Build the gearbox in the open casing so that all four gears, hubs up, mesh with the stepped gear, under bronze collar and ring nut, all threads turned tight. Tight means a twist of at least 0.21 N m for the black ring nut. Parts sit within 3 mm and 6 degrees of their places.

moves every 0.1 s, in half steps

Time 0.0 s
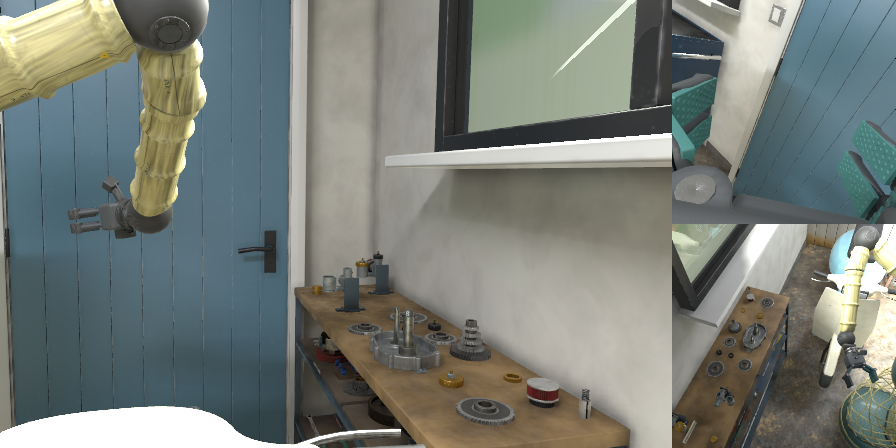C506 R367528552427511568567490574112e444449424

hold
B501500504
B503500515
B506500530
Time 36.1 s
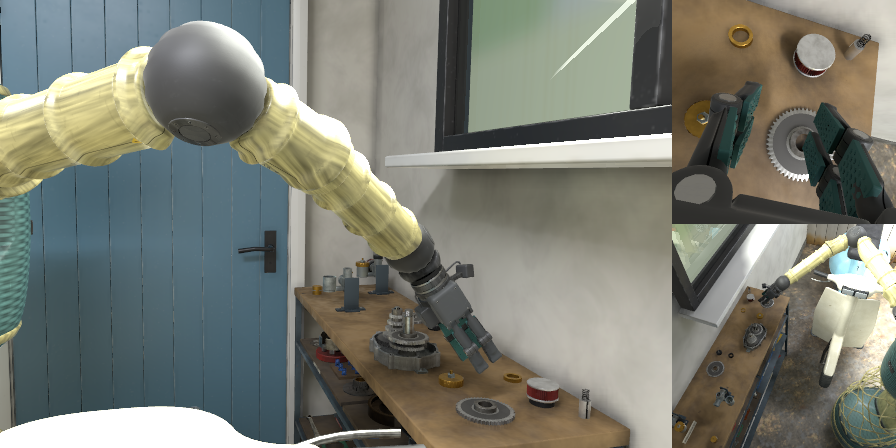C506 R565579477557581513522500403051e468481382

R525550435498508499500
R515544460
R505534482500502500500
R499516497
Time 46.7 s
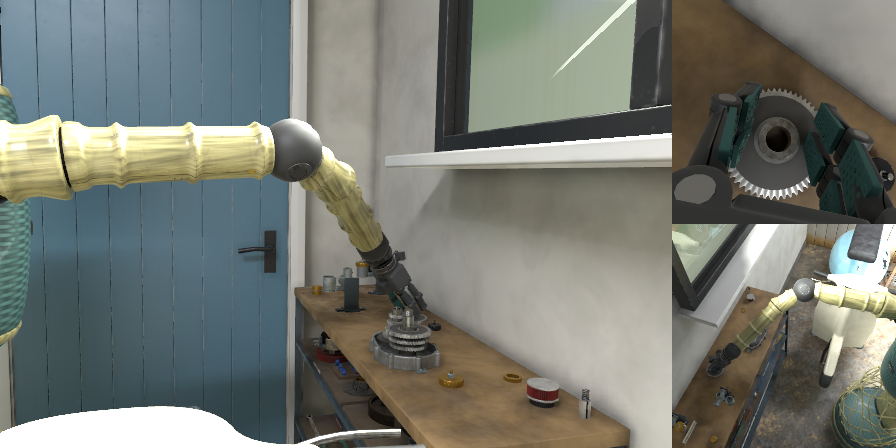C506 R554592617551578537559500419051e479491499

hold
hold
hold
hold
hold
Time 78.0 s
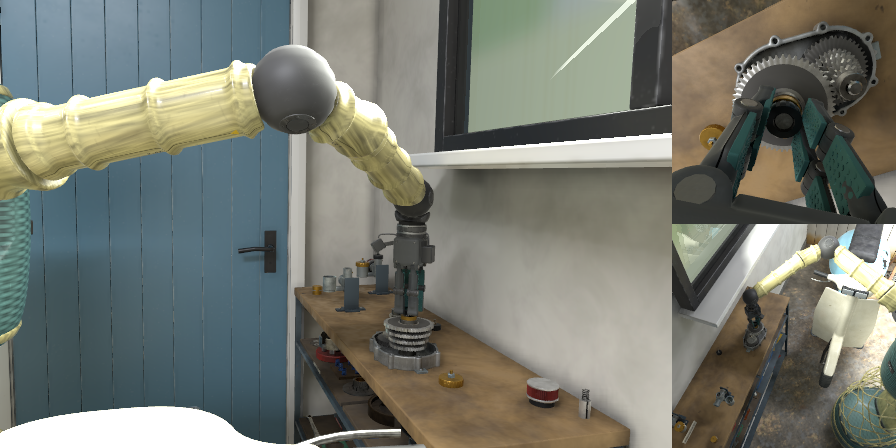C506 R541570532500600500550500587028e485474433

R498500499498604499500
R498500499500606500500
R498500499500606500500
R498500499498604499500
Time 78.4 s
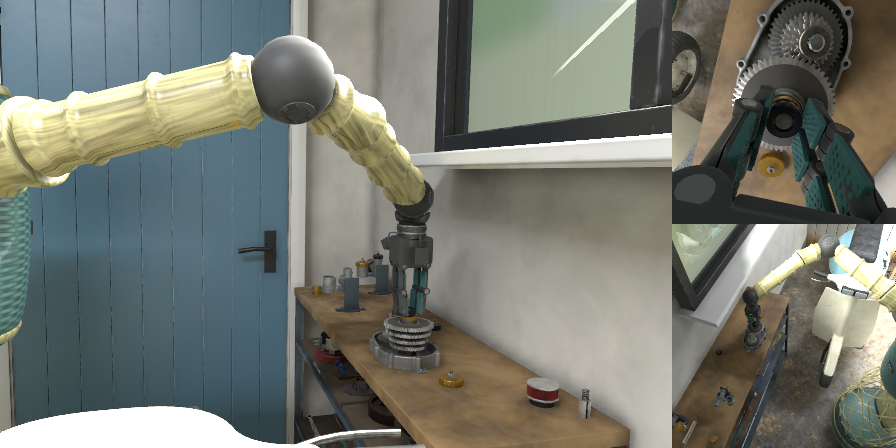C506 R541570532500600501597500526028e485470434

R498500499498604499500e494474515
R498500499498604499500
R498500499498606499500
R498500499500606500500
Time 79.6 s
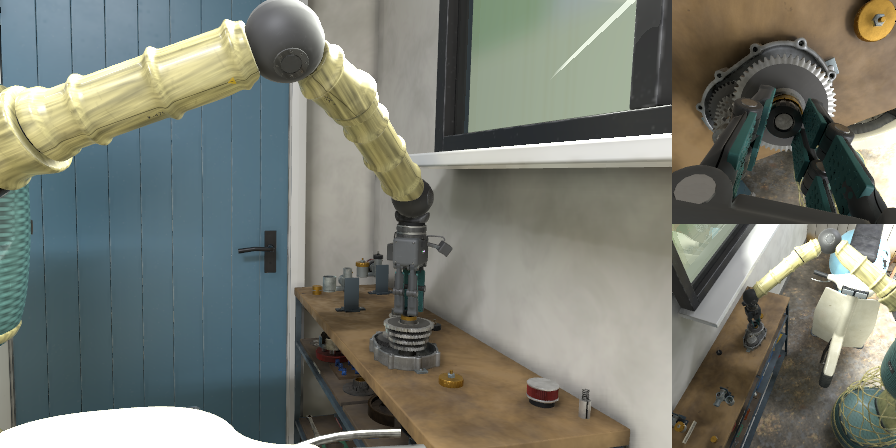C506 R541570532500600501447501415028e481454446

R498500499497608501500
R498500499497604501500e485464540
R498500499497590501500
R498500499497570501500
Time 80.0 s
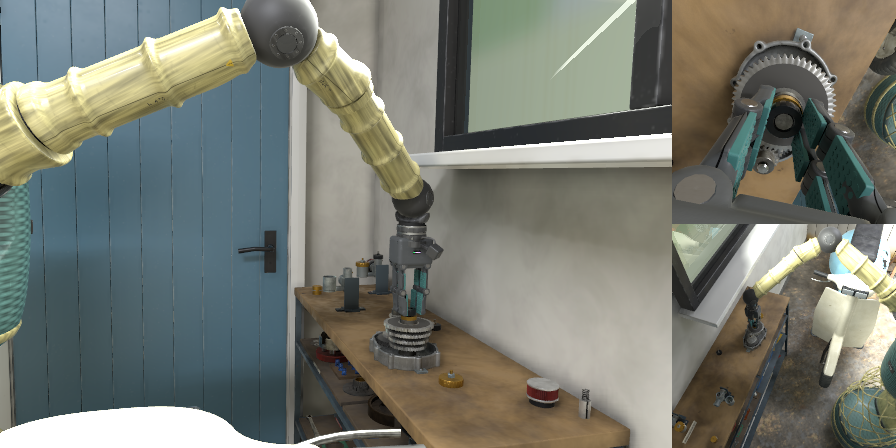C506 R541570532500600501405500468028e478448453

R498500499498538499500
hold
R498500499500502500500
hold
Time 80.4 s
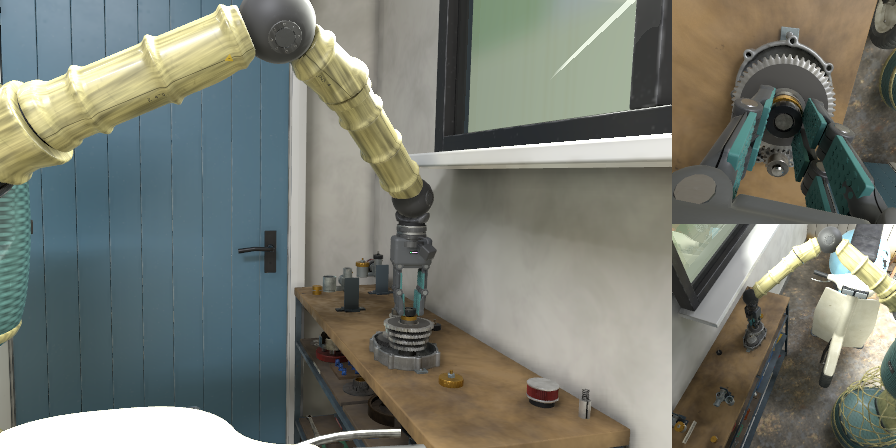C506 R541570532500600500400500493028e477446455

hold
hold
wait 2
R499498502500498500512
hold
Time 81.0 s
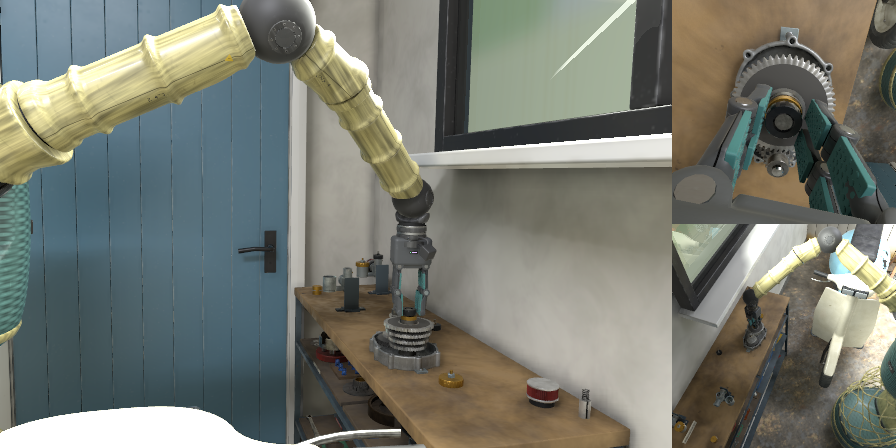C506 R541570532500600500400500493041e477446455

R499498502
hold
R499498502500498500500
R498498499500478500500
R498500499500452500500
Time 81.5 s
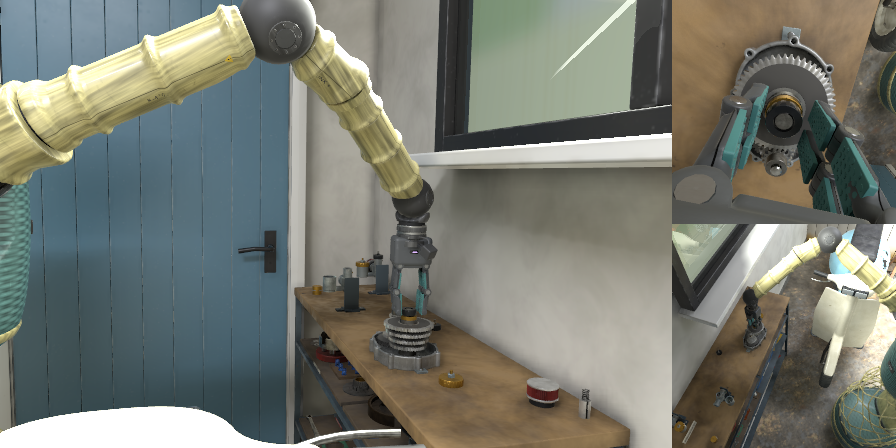C506 R541570532500600500401500490040e478447454

R498500499500424500500
R499500502500402500500
R499500502500394500500
R499500502500392500500
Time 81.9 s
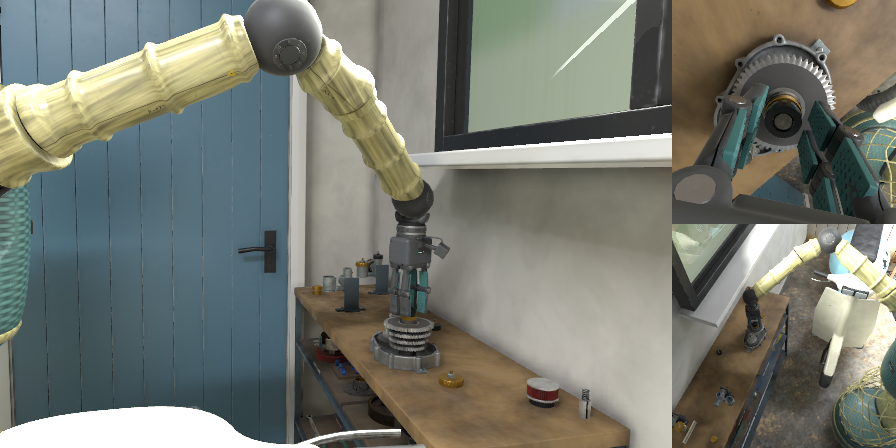C506 R541570532500600500432500427040e480453448

R497500501500392500500
R498500499500392500500
R499498502500392500500
R499500502500394500500
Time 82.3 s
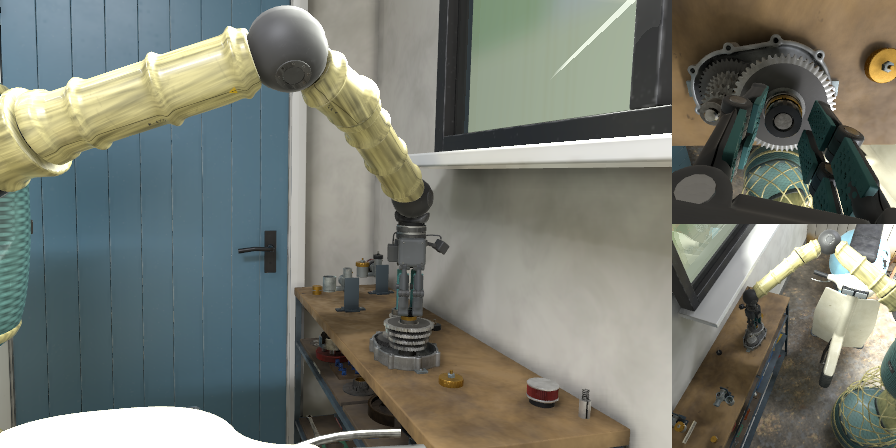C506 R541570532500600500507500400040e482459442

R499498502500394500500
R498498499502396501500
R497500501501398503500
R499500502500398500500
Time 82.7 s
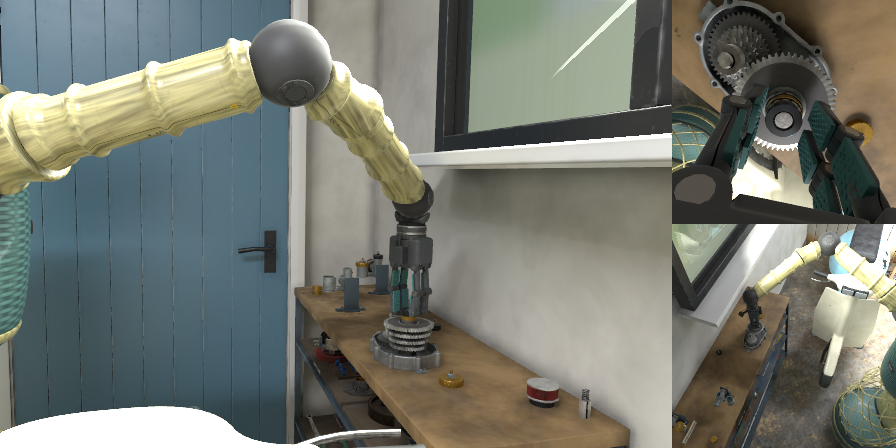C506 R541570532500600500576500435040e484465438

R499500502500398500500
R499498502500398500500
R498498499500398500500
R498500499500396500500
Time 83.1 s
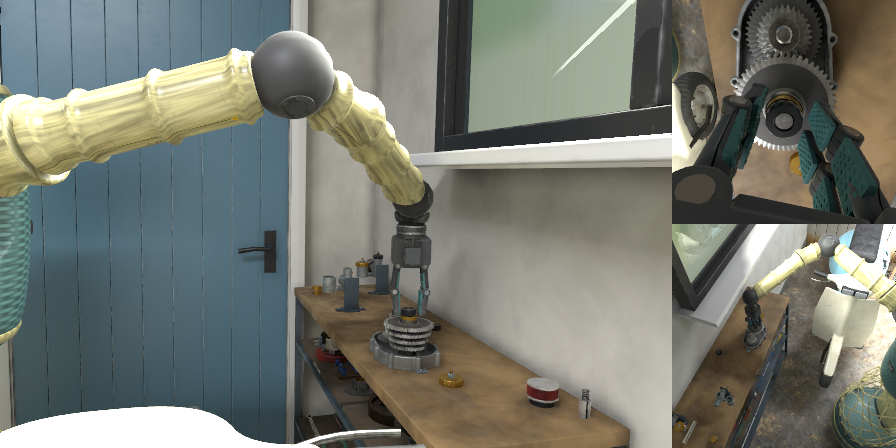C506 R541570532500600500600500506040e485469435

R499500502500396500500
R499500502500398500500
R497500501500398500500
R499498502500398500500
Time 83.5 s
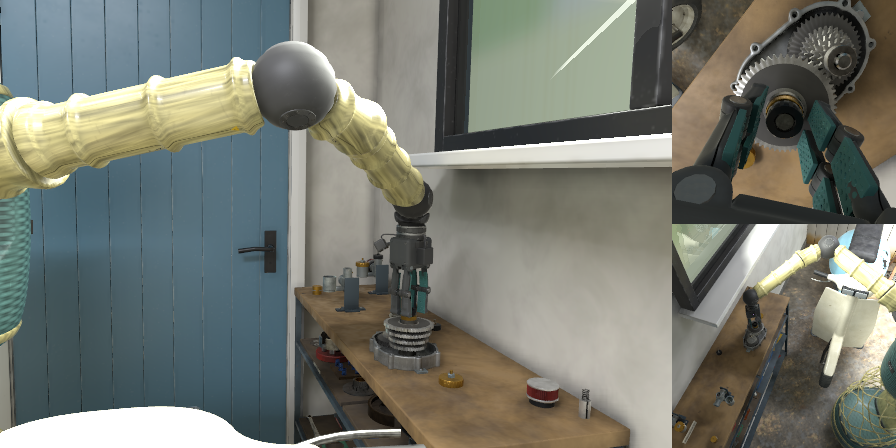C506 R541571532500600500573500568040e485473433

R499498502499398502500
R499498502499396502500
R498500499500400500500
R498498499500414500500
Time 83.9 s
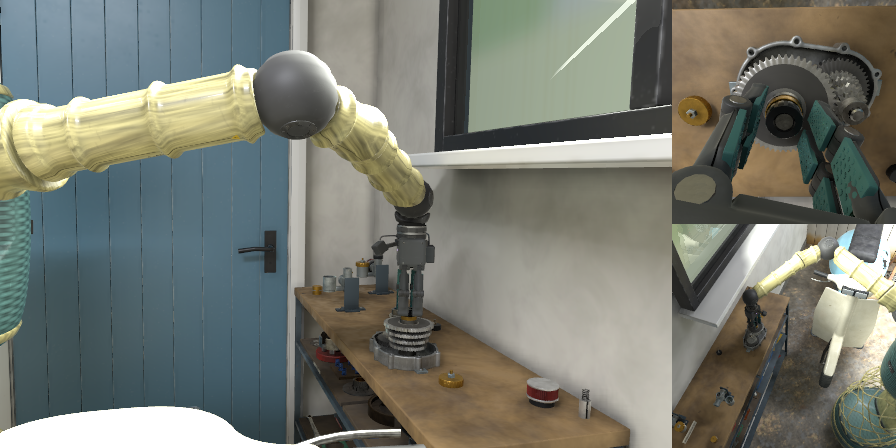C506 R541570532500600500495500600040e486476432

R497498501500434500500
R498500503500464500500
R499500502
hold
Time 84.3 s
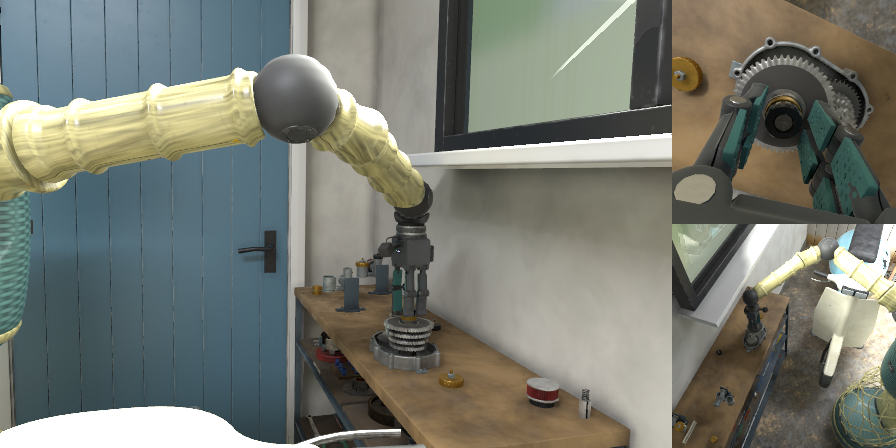C506 R541571532500600500465500594040e486477431

R498498499500502500478
hold
R499500502500500500500
hold
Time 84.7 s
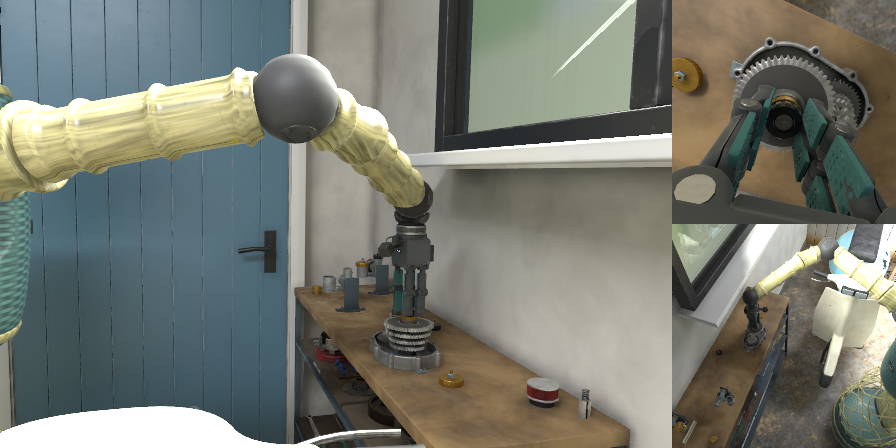C506 R541570532500600500466500594029e486477431

R500500500500506500500
R500500500500530500500
R500500500500556500500
R500500500500580500500
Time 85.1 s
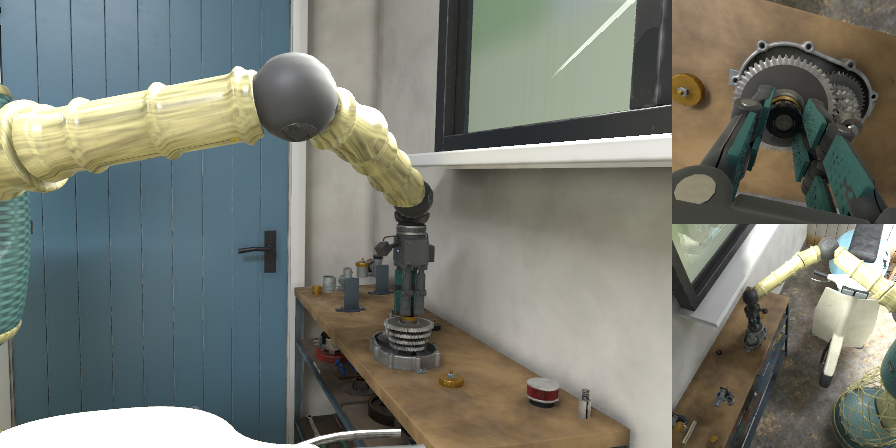C506 R541570532500600500487500599029e486476432

R500500500500598500500
R500500500500604500500
R500500500500604500500
R500500500498604499500
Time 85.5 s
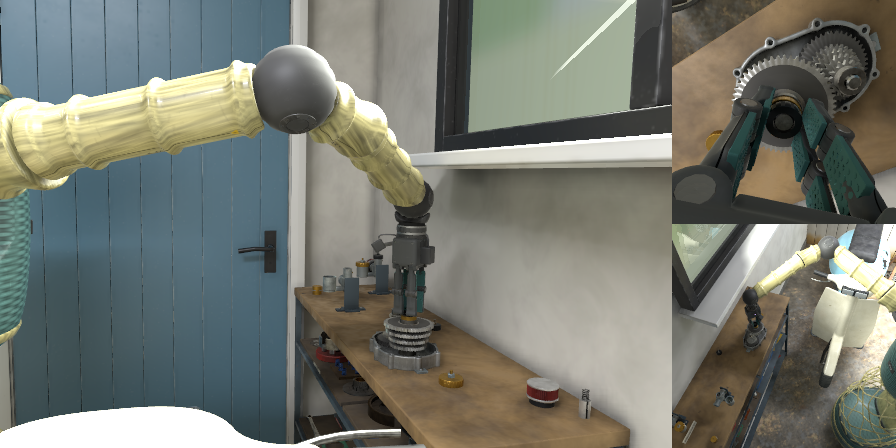C506 R541570532500600500558500582029e486474433

R498500499498604499500
R498500499498604499500
R498500499498604499500
R498500499498602499500
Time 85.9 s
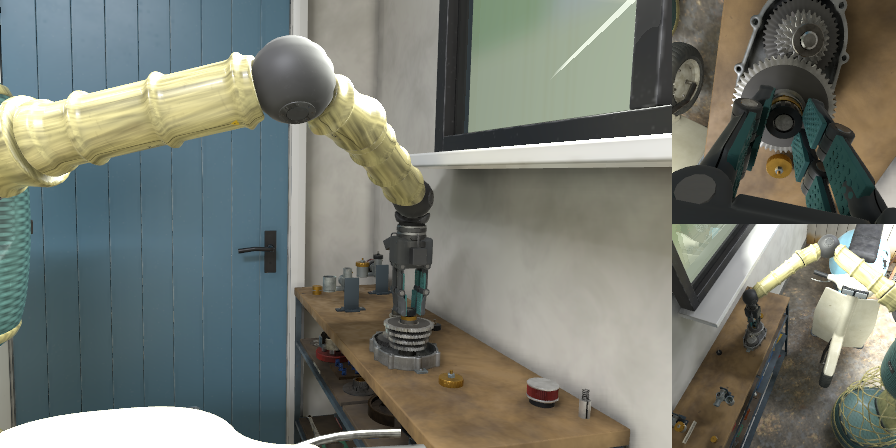C506 R541571532500600500599500516029e485470435

R498500499498602499500
R498500499498602499500
R498500499498604499500e493472514
R498500499498604499500
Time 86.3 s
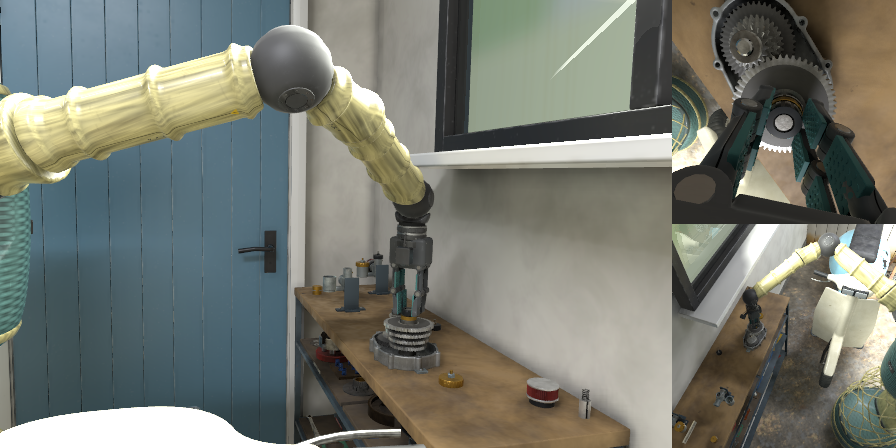C506 R541571532500600501582501443029e484466438

R498500499498602499500
R498500499498604499500
R498500499498606499500
R498500499498608499500
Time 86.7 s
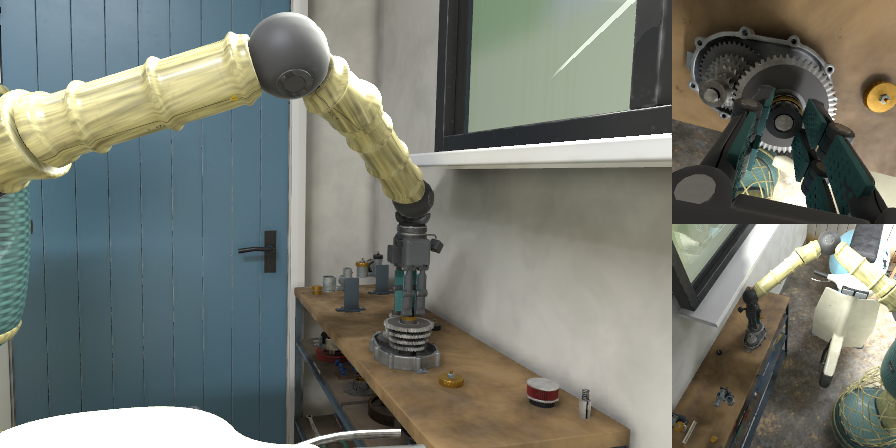C506 R541571532500600501527501404029e483461441

R498500499497608501500
R498500499497608501500
R497500501497608501500e488464535
R497500501497608501500
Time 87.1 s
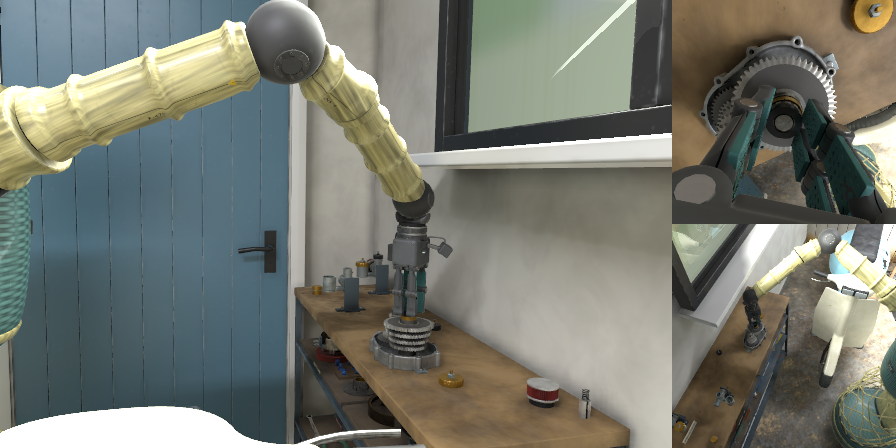C506 R541571532500600501440501420029e481454446

R497500501497610501500
R497500501497600501500
R498500499497582501500
R497500501497558501500
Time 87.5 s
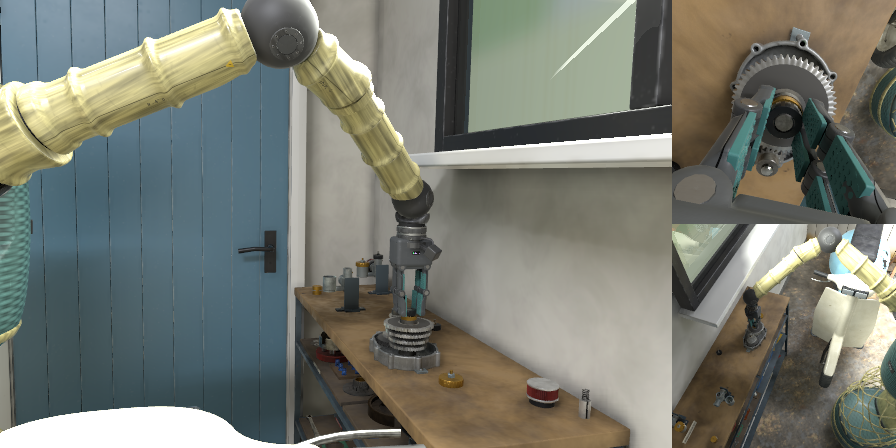C506 R541571532500600501402501482029e478448453

R498500499497528501500
hold
hold
R497498501499498502511
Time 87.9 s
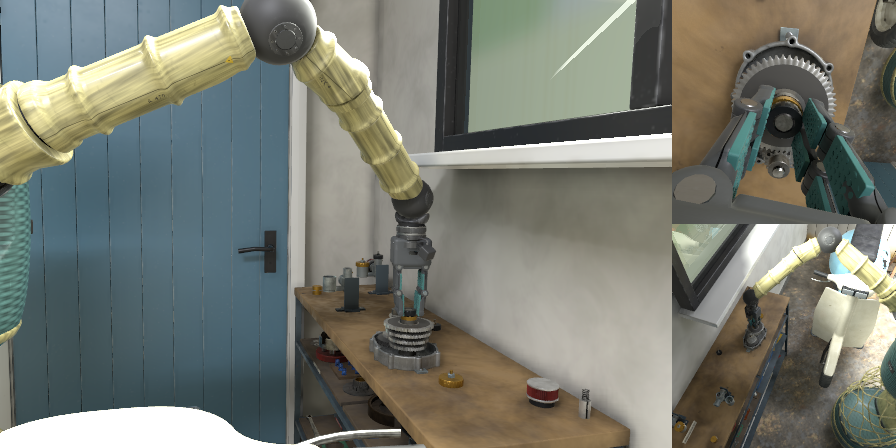C506 R541571532501600500400501494029e478447454

hold
hold
R499500502500500500500
R500500500500498500500
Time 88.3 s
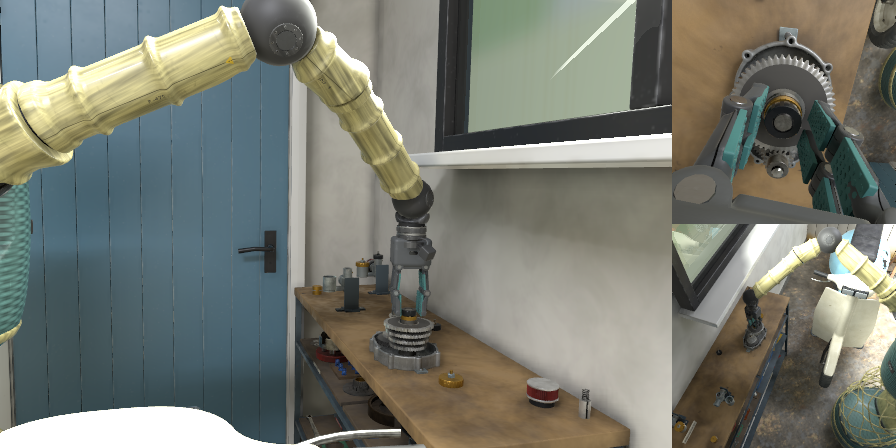C506 R541571532500600500400500493040e478447454

R500498500500476500500
R499498502500448500500
R499500502500422500500
R498500499500404500500
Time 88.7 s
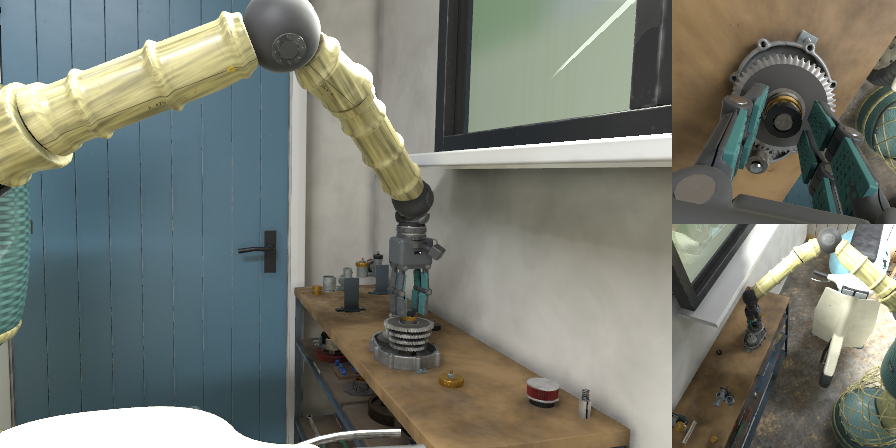C506 R541571532500600500413500450040e479450451

R498498499500396500500
R500498500500394500500
R499500502502394501500
R499500502502394501500
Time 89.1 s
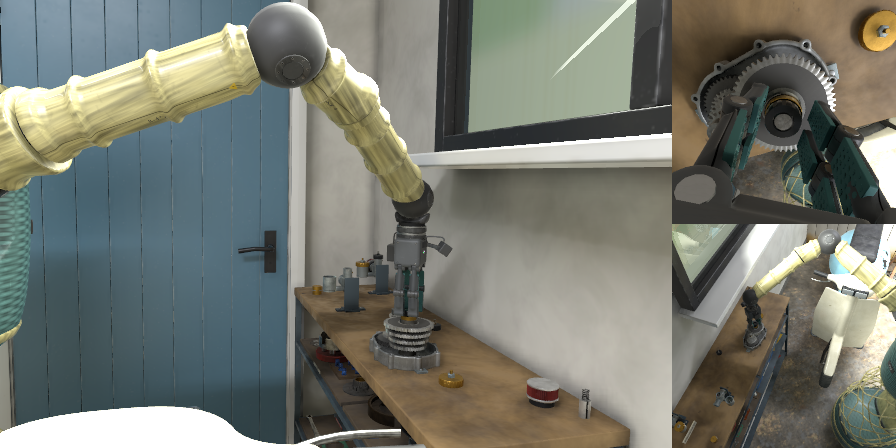C506 R541571532500600500475500403040e482457444

R499500502500392500500
R497500501500392500500
R497498501500394500500
R498500499500394500500
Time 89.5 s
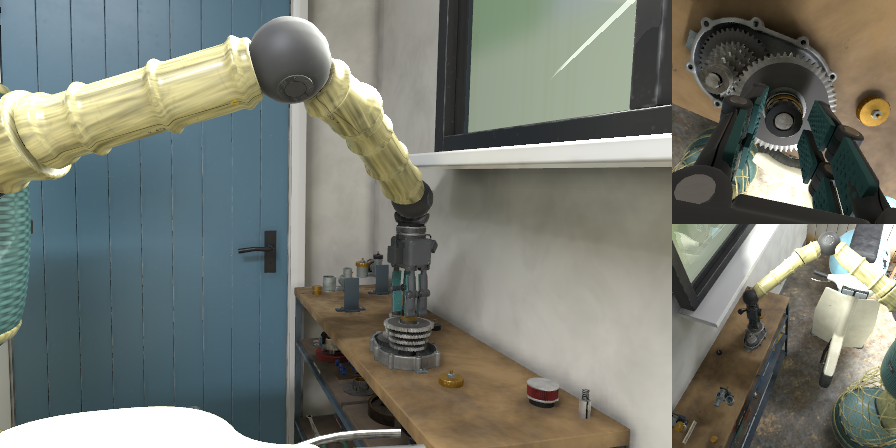C506 R541571532500600500544500410040e483463439

R499498502502394501500
R499500502502394501500
R500500500500396500500
R499498502500398500500
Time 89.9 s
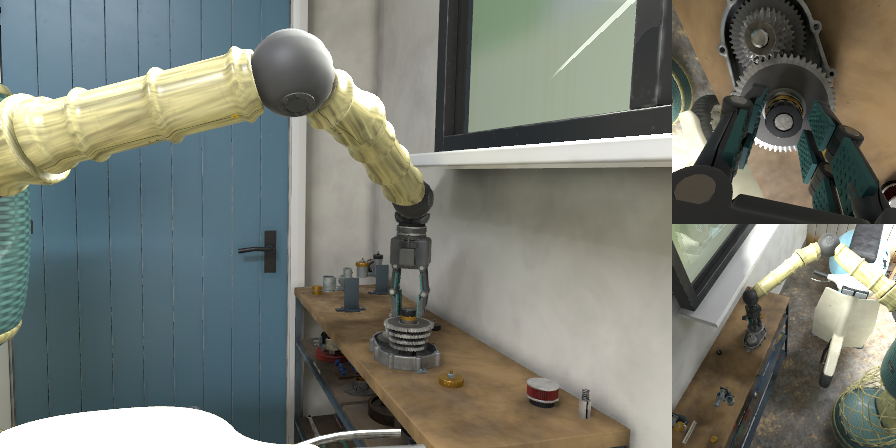C506 R541571532500600500598500479040e485468436

R497498501500398500500
R497500501500398500500
R500500500500398500500
R499500502500398500500
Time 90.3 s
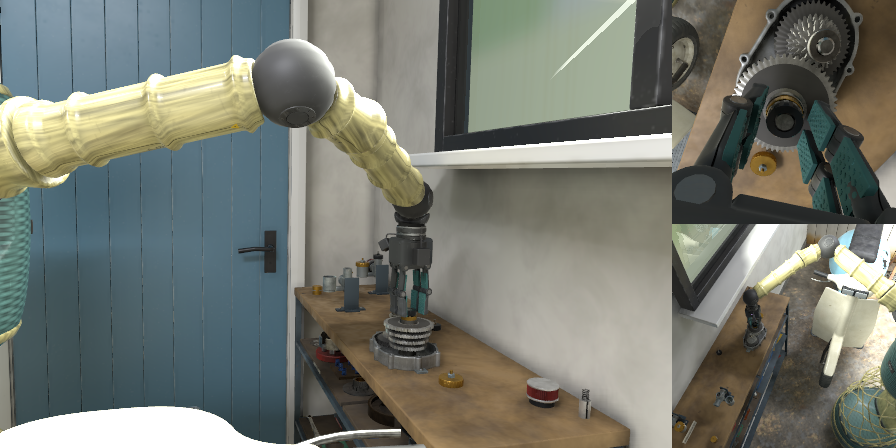C506 R541571532500600500585500553040e485472434

R499498502500400500500
R497498501500400500500
R498500499500398500500
R500500500499398502500
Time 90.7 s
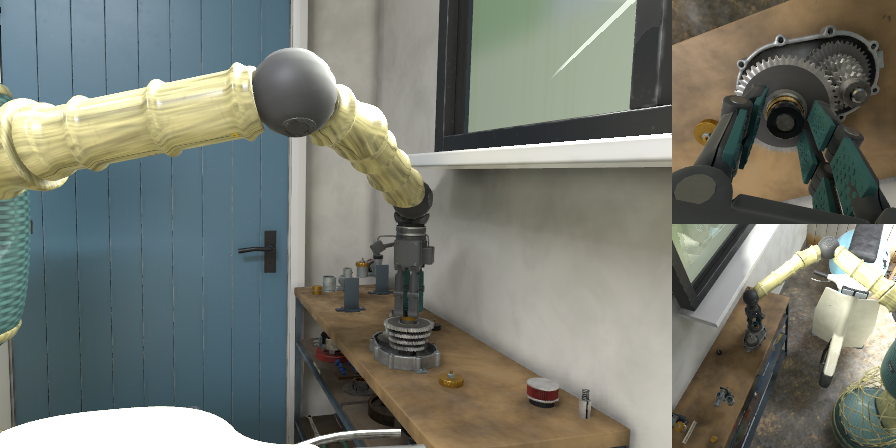C506 R541571532500600500524500597040e486475432

R499498502499406502500
R498498503500420500500
R497500501500444500500
R498498499500474500500
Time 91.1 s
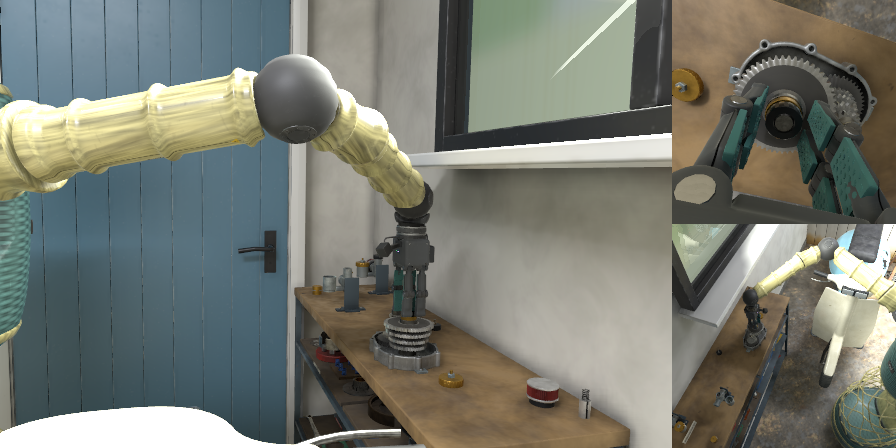C506 R541571532500600500473500596040e486477432

hold
hold
R499500502500500500479
hold
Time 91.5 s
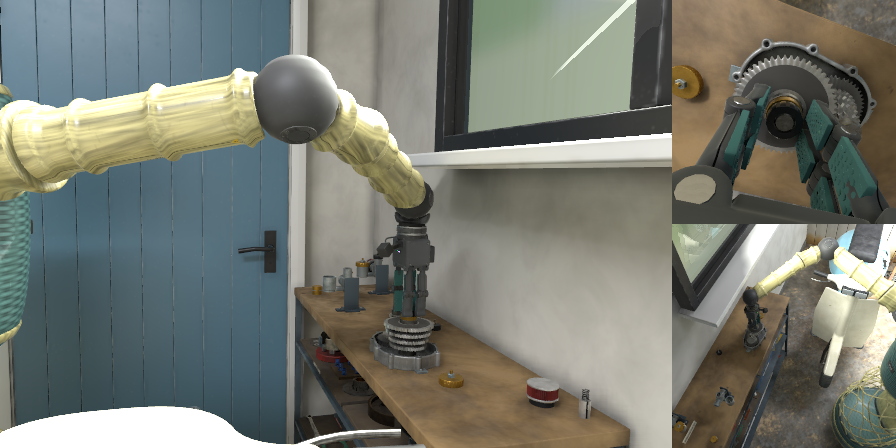C506 R541571532500600500472500596030e486477431

hold
hold
R498498499500512500500
R498498499500538500500
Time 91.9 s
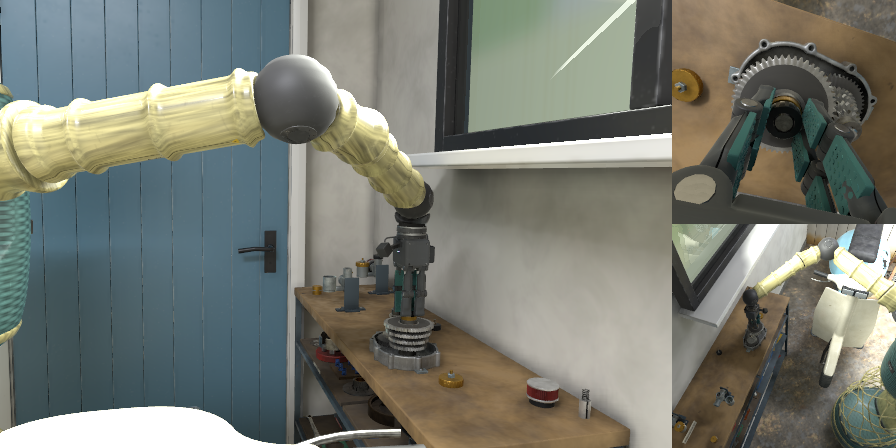C506 R541571532500600500479500598028e486477431

R498498499500564500500
R498498499498586499500
R498498499498598499500
R498498499498604499500
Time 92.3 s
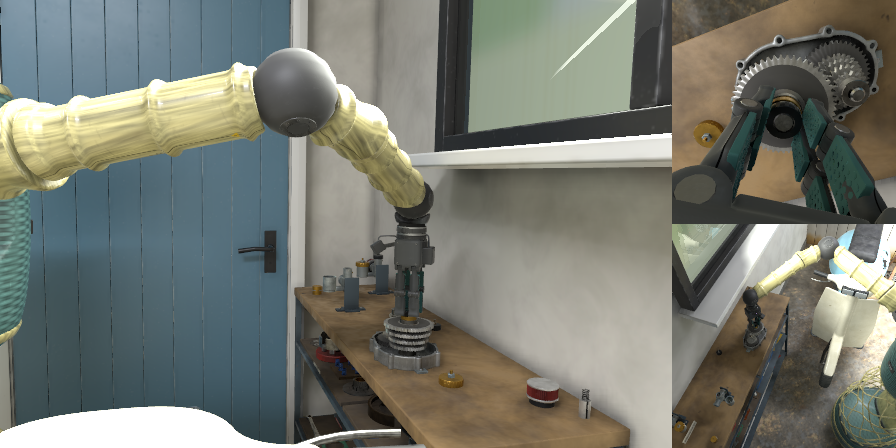C506 R541571532500600500543500590028e486475432

R498498499498604499500
R498498499498604499500
R498498499500606500500
R498498499500604500500
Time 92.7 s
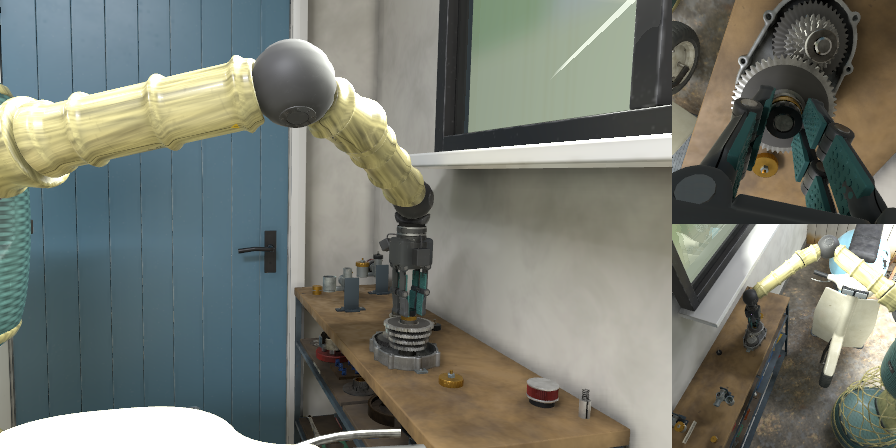C506 R541571532500600501594500533028e485472434

R498498499498604499500
R498498499498606499500
R498498499498606499500
R498498499498604499500
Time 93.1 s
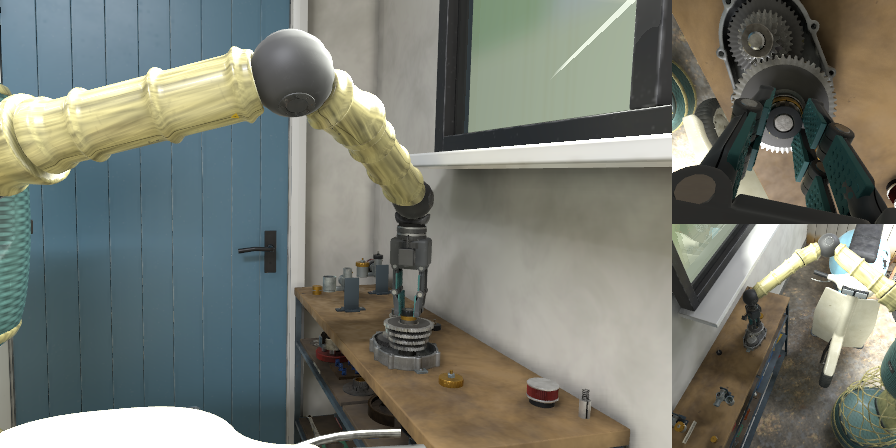C506 R541571532500600501590500457028e485468436

R498498499498604499500e493472517
R498498499498604499500
R498498499498606499500
R498498499498604499500
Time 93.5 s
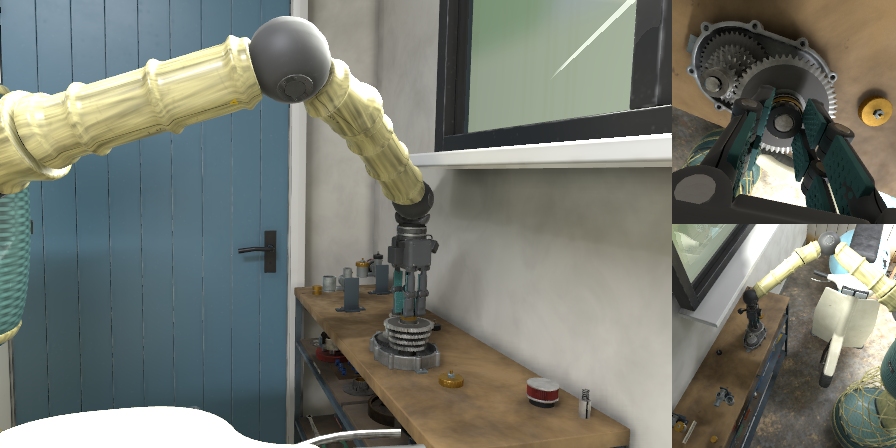C506 R541571532500600501533501406028e483463439

R498498499497596501500
R498498499497580501500
R498498499498562499500
R498498499498542499500
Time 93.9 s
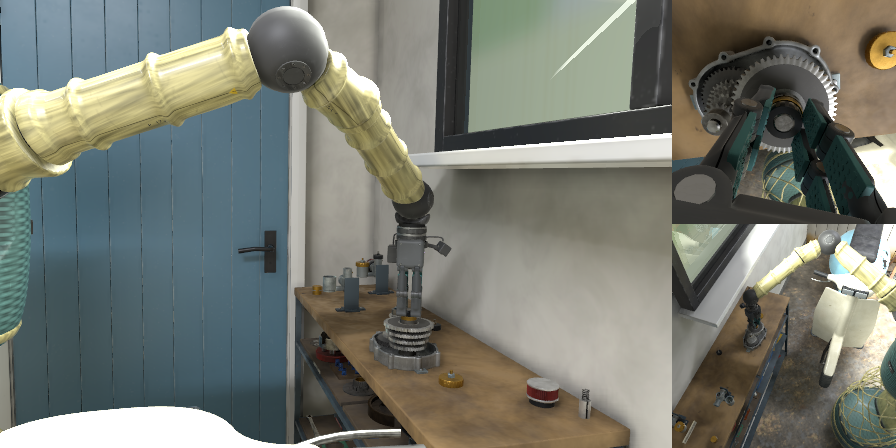C506 R541571532500600501482501402028e482459442

R498498499498532499500
R498498499497528501500
R498498499499528502500
R497498501500530500500
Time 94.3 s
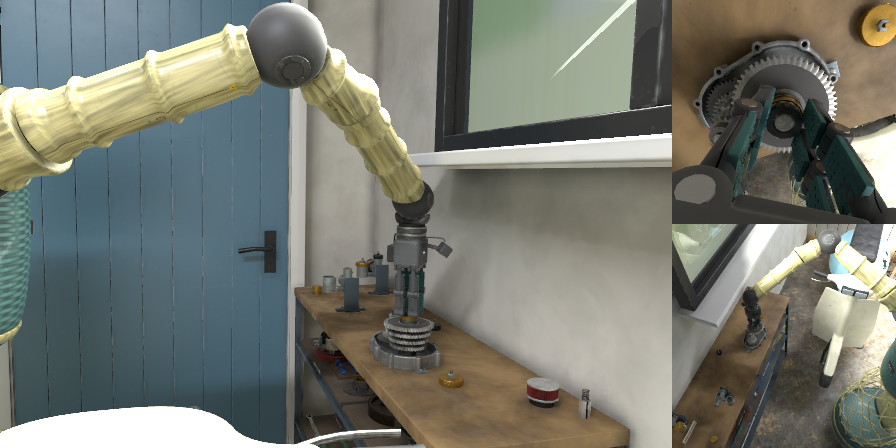C506 R541571532500600501458501409028e482457444

R498498499498530499500
R498498499498530499500
R498498499499528502500
R499498502500490500500
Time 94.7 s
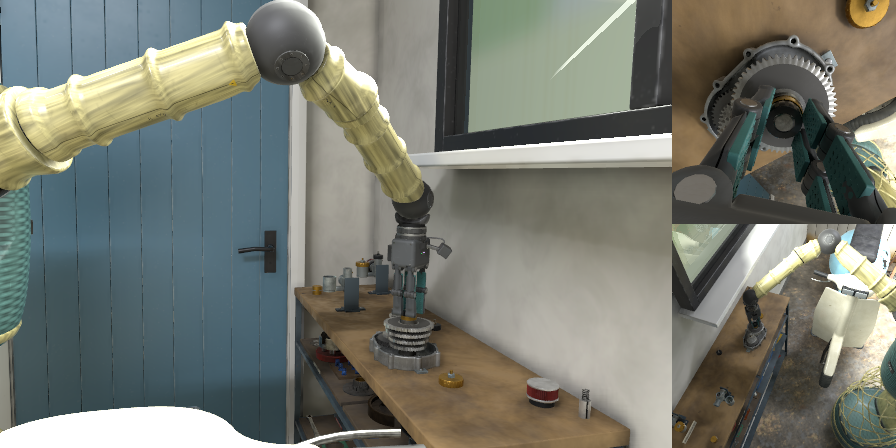C506 R541571532500600500444500417029e481456445

hold
hold
hold
hold
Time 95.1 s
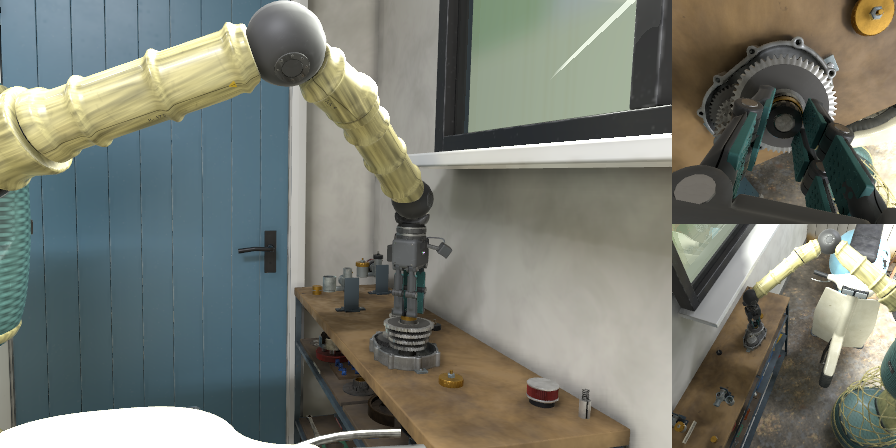C506 R541571532500600500450501413028e481456445

R498498499500500500514
hold
hold
hold
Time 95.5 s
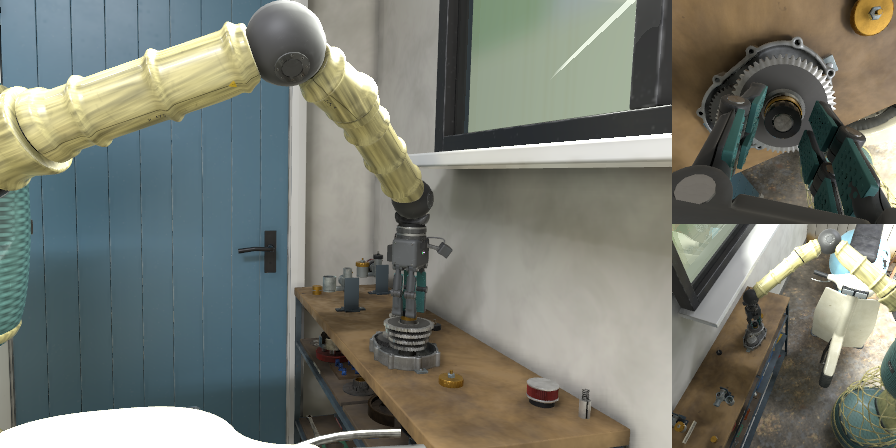C506 R541571532500600500450501413042e481456444

R499492502
R499476502
R489464498501498496500
R474458492503492485500
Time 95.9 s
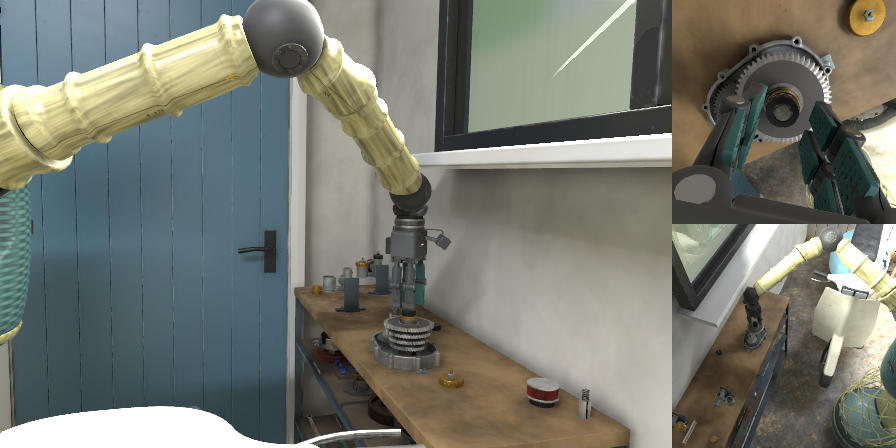C506 R541567532502600501451501413042e480454443

R461462486504490476500
R451466484505488472500
R446472483506486470500
R445474482507484468500
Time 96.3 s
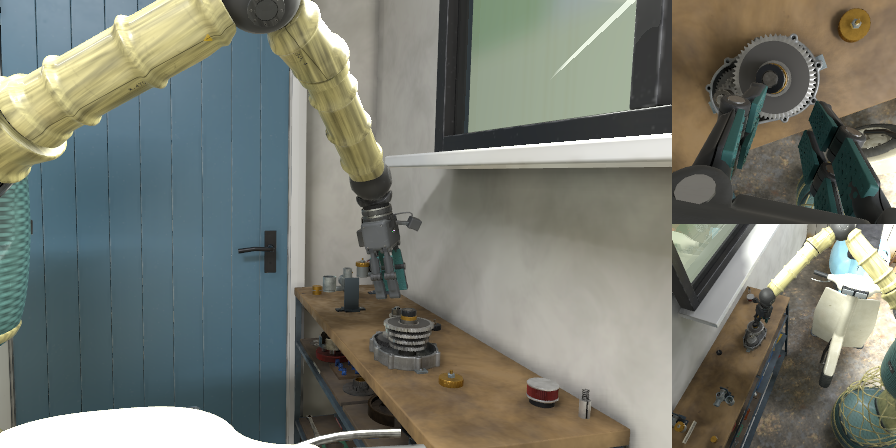C506 R530559528525597507462516409042e473441433

R446474480507486468500
R445472482506486470500
R446474483505486472500
R449476482505486472500
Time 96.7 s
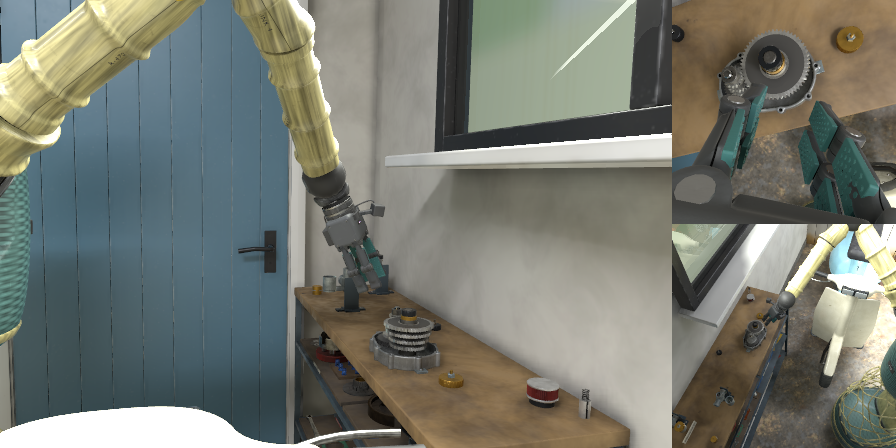C506 R518553524545588515478528407042e465428426

R457480485505488475500
R470484491502492482500
R482492495502496489500
R493496500501498496500
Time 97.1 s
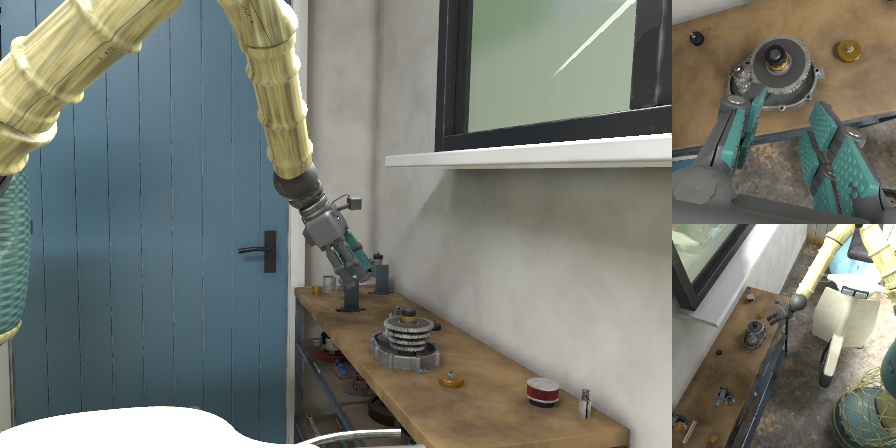C506 R512551522554582520486532406042e462427420

hold
hold
hold
hold
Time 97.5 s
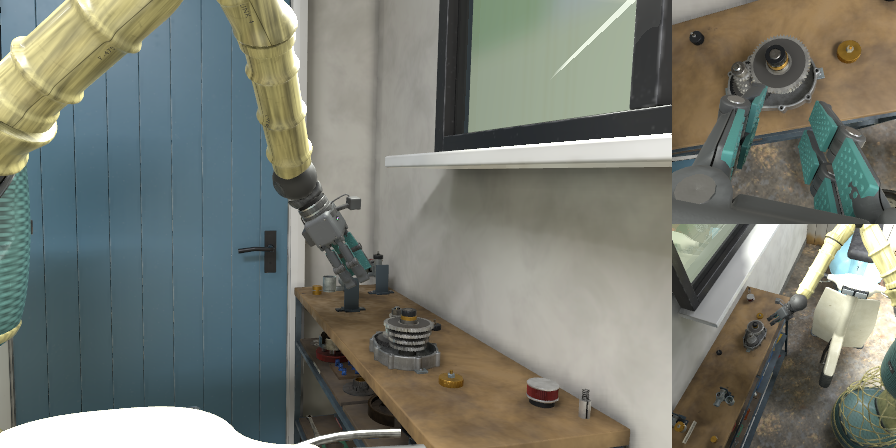C506 R512551522554582520486532406042e462427420

hold
hold
hold
hold
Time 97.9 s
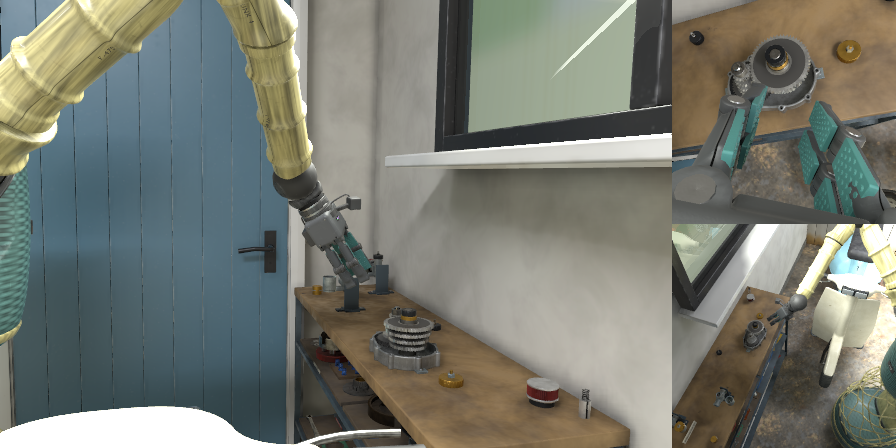C506 R512551522554582520486532406042e462427420

done
